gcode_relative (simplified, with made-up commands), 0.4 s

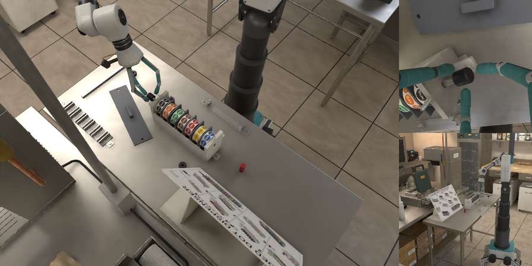R 350 -249 88, 8 36 -93, -94 -27 -19, 35, tips 0 -24 199, 21 12 199, -21 12 200. Base. Camera 842 220 998, -43 -23 -88, -49 87 1

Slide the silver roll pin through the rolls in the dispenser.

G91 G1 X-0.2 Y-0.3 Z3.8 A0.0 B0.0 C0.0 S35.5
